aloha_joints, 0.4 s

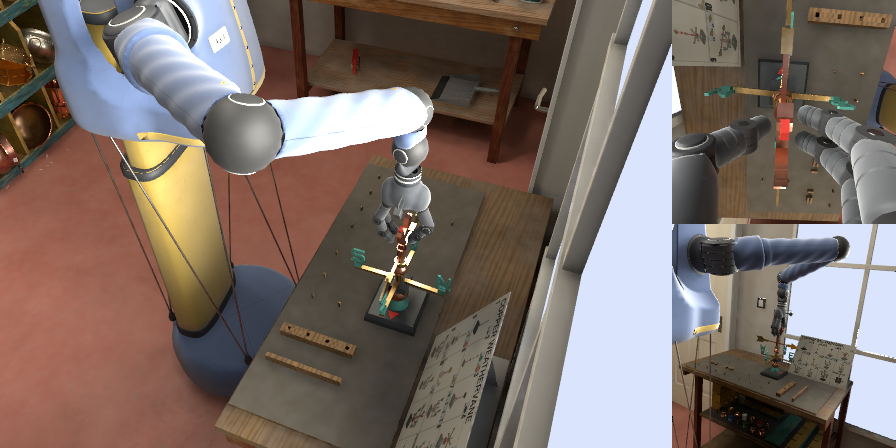R joints 108 43 -122 116 -68 5 -17, 678 -251 305, -1 0 -100, -100 7 1, 26, tips 0 -25 176, 15 24 178, -15 23 178. Torso joints 905. Base. Camera 887 -1278 1413, -24 65 -72, 95 32 -3
[1.890, 0.751, -2.124, 2.016, -1.181, 0.079, -0.288, 0.17, 0.000, -0.025, 0.176, 0.015, 0.024, 0.178, -0.015, 0.023, 0.178, 0.905, 0.000, 0.000, 0.000]

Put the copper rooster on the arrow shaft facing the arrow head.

[1.993, 0.761, -2.097, 2.048, -1.239, 0.173, -0.269, 0.25, 0.000, -0.034, 0.176, 0.015, 0.033, 0.178, -0.015, 0.032, 0.178, 0.905, 0.000, 0.000, 0.000]
